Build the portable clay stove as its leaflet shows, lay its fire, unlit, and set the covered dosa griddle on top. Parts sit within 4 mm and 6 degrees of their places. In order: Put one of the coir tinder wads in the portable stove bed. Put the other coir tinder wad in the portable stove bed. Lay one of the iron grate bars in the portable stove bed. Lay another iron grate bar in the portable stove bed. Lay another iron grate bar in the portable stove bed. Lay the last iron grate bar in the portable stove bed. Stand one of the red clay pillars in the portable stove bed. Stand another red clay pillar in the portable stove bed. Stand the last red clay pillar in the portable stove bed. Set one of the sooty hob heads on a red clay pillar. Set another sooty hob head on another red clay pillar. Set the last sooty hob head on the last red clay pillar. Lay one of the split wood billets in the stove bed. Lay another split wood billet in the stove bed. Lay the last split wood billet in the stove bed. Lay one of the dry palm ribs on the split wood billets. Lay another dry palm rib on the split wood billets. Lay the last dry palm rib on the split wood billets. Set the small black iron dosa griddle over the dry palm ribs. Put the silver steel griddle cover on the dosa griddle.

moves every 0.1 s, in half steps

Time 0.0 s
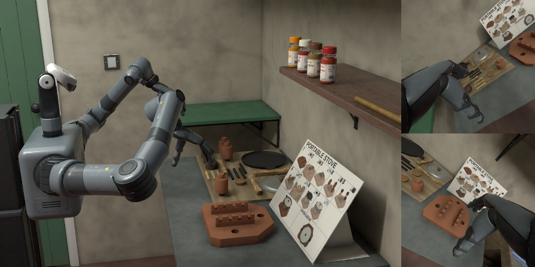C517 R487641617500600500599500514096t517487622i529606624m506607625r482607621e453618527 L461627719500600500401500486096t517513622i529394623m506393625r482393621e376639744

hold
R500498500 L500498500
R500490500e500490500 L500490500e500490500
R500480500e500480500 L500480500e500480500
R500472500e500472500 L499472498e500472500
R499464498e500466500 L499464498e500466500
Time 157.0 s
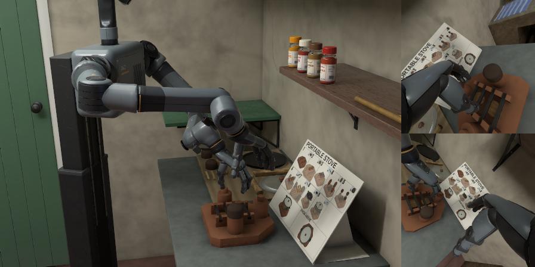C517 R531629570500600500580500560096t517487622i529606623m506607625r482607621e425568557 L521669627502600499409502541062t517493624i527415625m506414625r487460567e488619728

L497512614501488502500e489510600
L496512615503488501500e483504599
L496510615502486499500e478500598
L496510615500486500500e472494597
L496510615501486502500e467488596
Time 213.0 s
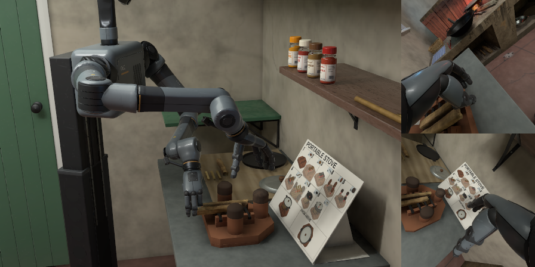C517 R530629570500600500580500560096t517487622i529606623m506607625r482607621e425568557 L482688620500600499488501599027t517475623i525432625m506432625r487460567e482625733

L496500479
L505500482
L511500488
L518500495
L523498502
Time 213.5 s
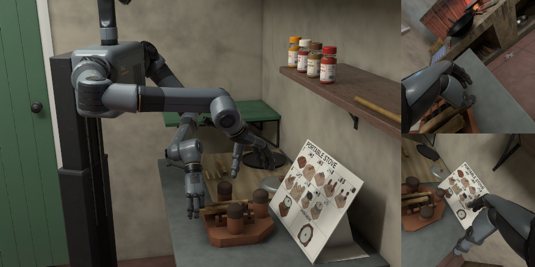C517 R530629570500600500580500560096t517487622i529606623m506607625r482607621e425568557 L485688616500600499488501599027t517475623i525432625m506432625r487460567e483624729

L527498504
L528500506
L525500505
L522500505
L516500502
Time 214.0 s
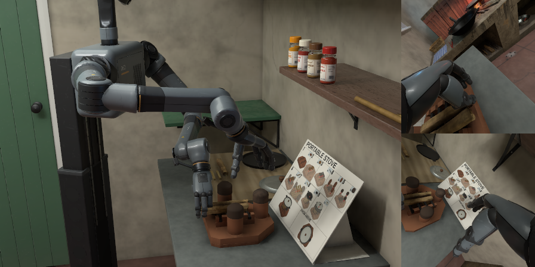C517 R530629570500600500580500560096t517487622i529606623m506607625r482607621e425568557 L492688618500600499488501599027t517475623i525432625m506432625r487460567e485622730

L510500501
L506500501
hold
hold
hold
L493496500
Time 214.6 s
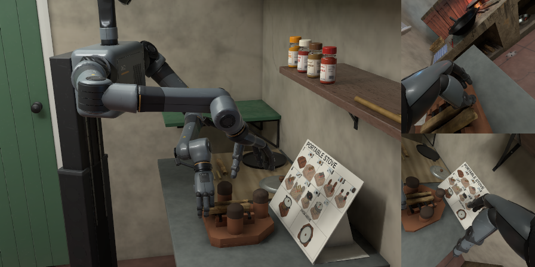C517 R530629570500600500580500560096t517487622i529606623m506607625r482607621e425568557 L493688618500600499488501599027t517475623i525432625m506432625r487460567e486622730

L487492499
L489494498
hold
hold
hold
L501478502i500499500m500499500
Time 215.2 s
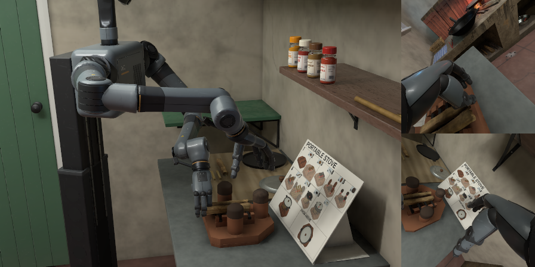C517 R530629570500600500580500560096t517487622i529606623m506607625r482607621e425568557 L491687617500600499488501599027t517475623i525432625m506432625r487460567e485622730

L502454506
L505436526500494500500e521482532
L511428550500488500500
L518438576500480500500
L523458595500472500500
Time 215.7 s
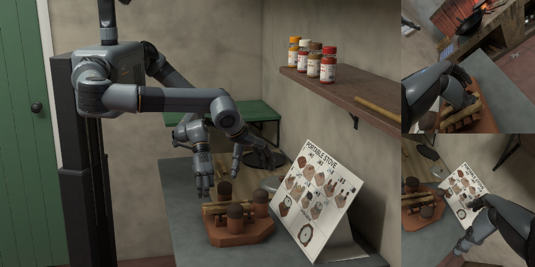C517 R530629569500600500580500560096t517487622i529606623m506607625r482607621e425568557 L493671627500600499479501598028t517475623i526431625m506431625r487460567e489619742

L524478603501466502500
L524490603503462501500
L524500599502462499500
L523506595502462499500e457494578
L522510593501462502500
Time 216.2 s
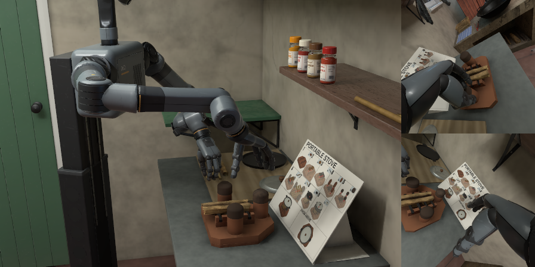C517 R530629570500600500580500560096t517487622i529606623m506607625r482607621e425568557 L500668654501600499447501585028t517475623i526431625m506431625r487460567e478618766

L522512588501462502500
L521512587502460499500
L521512587502460499500
L519514585502462499500
L518514583502462499500e458480546
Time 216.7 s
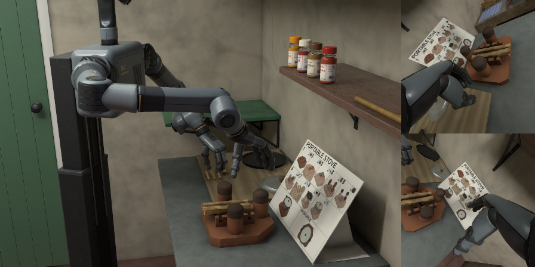C517 R530629570500600500580500560096t517487622i529606623m506607625r482607621e425568557 L505670676500600499422501563028t517475623i526431625m506431625r487460567e464616781

L518512583500462500500
L519512585501464502500
L521512587503462501500
L522512588502462499500
L521512591502462499500e466472532
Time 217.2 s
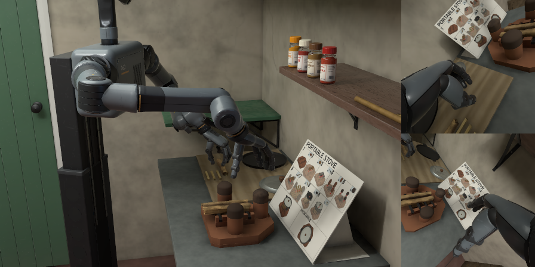C517 R530629570500600500580500560096t517487622i529606623m506607625r482607621e425568557 L511674702500600500404500528028t517475623i526431625m506431625r487460567e453610792

L522514593500462500500e470470531
L524520599500464500500e470470527
L525528601502466499500e469474522
L524538599502468499500e474480515
L522548588500472500500
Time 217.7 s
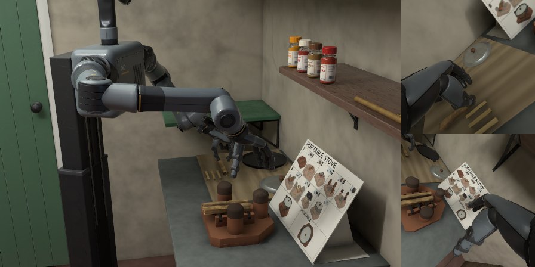C517 R530629570500600500580500560096t517487622i529606623m506607625r482607621e425568557 L517681728500600500400500495028t517475623i526431625m506431625r487460567e445602798

L515556564500482500500
L509560540502490499500
L503548519
L500532504
L499516498
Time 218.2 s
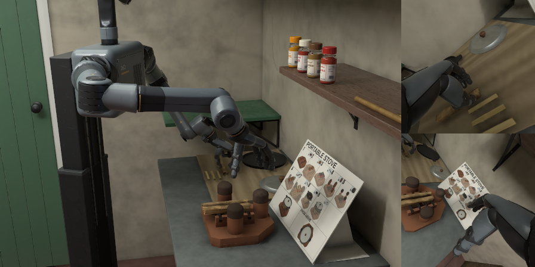C517 R531629570500600500580500560096t517487622i529606623m506607625r482607621e425568557 L519694738500600500401500486028t517475623i526431625m506431625r487460567e442606797

hold
L500500500
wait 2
L499502503
L497506507
L499510506
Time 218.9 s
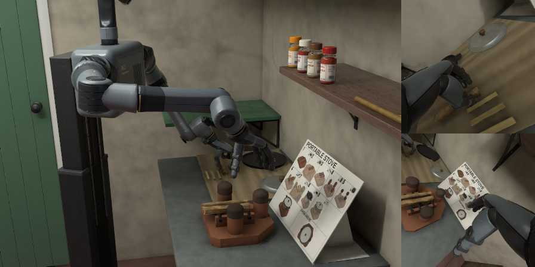C517 R530629570500600500580500560096t517487622i529606623m506607625r482607621e425568557 L519696739500600500401500486028t517475623i526431625m506431625r487460567e441607796

L499512503
L500510500
L500508500
L500506500
L500506500
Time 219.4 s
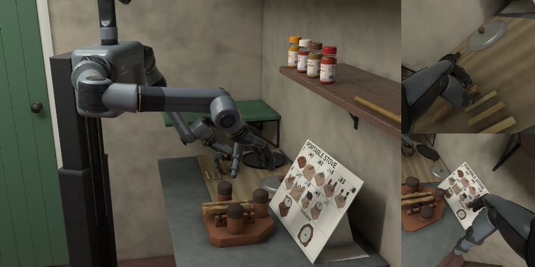C517 R530629570500600500580500560096t517487622i529606623m506607625r482607621e425568557 L519698739500600500401500486028t517475623i526431625m506431625r487460567e441608795

L500506500
L501504502
L503502501
L506502501
L506504501e509500499
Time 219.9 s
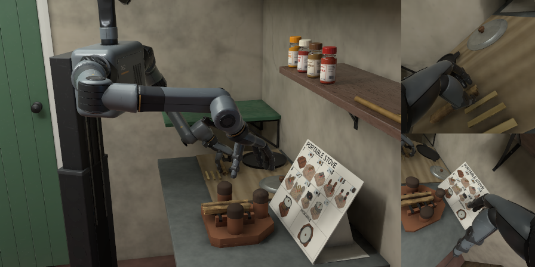C517 R530629570500600500580500560096t517487622i529606623m506607625r482607621e425568557 L520699739500600500401500486028t517475623i526431625m506431625r487460567e441609795

L506504501
L506506501
L504508500
L502506499
L500506500
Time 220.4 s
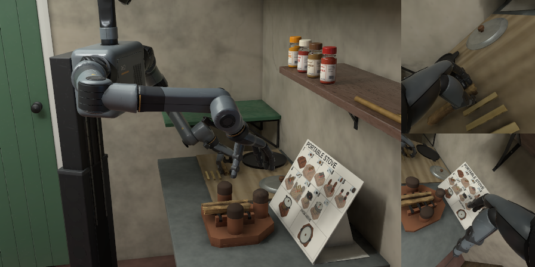C517 R530629570500600500580500560096t517487622i529606623m506607625r482607621e425568557 L521701739500600500401500486028t517475623i526431625m506431625r487460567e442610794

hold
hold
hold
Lt500495500i500505500m500505500
hold
Lt500495500i500505500m500505500
